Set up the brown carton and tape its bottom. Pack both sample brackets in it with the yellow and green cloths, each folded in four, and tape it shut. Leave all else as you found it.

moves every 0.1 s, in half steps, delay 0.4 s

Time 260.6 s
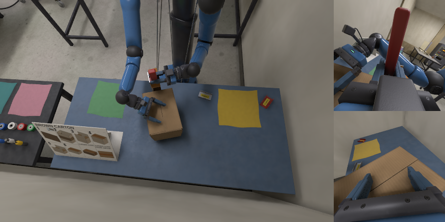C569 R481715324583552478474500403094e439696416 L466684362402500480480476595026e549710445

L503488492497500499500
L502488490
L502488490498498501500
L500488491
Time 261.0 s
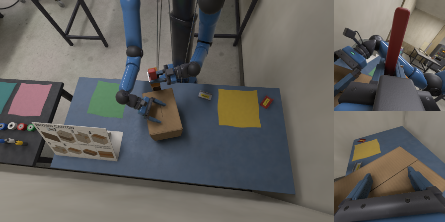C569 R481715324583552478474500403094e439696416 L466682362402500479480475595026e548710444

L500488491
L502488490498500501500
L504488489
L502488490497498499500
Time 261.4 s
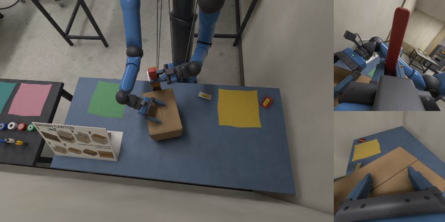C569 R481715324583552478474500403094e439696416 L466680361402500479480473594026e547710442

L502488490497498499500
L502488490498498501500
L501490488
L500492491497500499500
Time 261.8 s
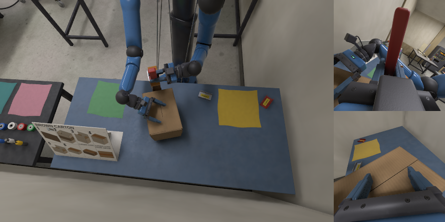C569 R481715324583552478474500403094e439696416 L466678360402500480481472594026e547711441

L501494493
L501496493
L501498493496498500500
hold
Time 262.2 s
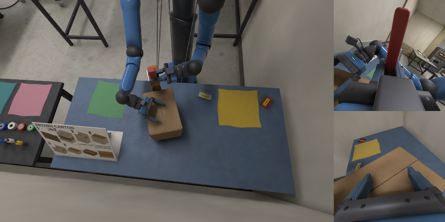C569 R481715324583552478474500403094e439696416 L466676359402500479480470593026e546711439

hold
L501496493
L500494491497500499500
L501492488498500501500
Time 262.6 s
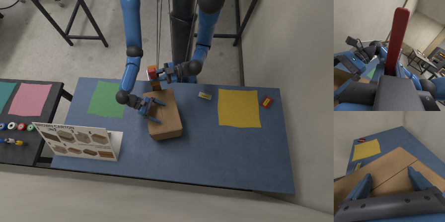C569 R481715324583552478474500403094e439696416 L466675359402500479480470593026e546712438

L503490487498498501500
L503490487498498501500
L503490487498498501500
L502492486498498501500
L502492486500500500500
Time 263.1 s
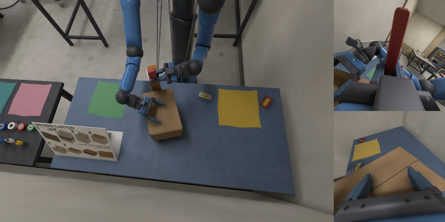C569 R481715324583552478474500403094e439696416 L466674358402500480481468593026e545712437

L504494485
L504496485500498500500
L502496486500498500500
L502496486500500500500
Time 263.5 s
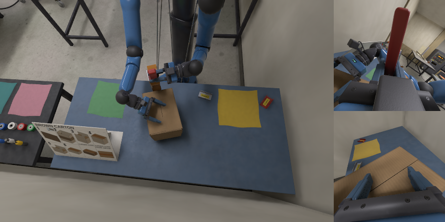C569 R481715324583552478474500403094e439696416 L467673357402500479481466592026e544712435

L504496485500500500500
L504498485500498500500
L503498483500498500500
L503498483
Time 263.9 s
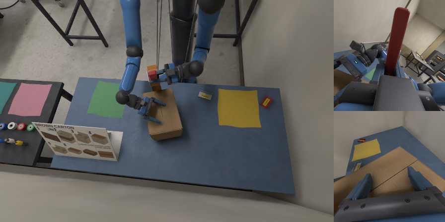C569 R481715324583552478474500403094e439696416 L467671355402500479481464591026e543713432

L502500486500500500500
L502502486
L502502486500500500500
L504502485502498499500
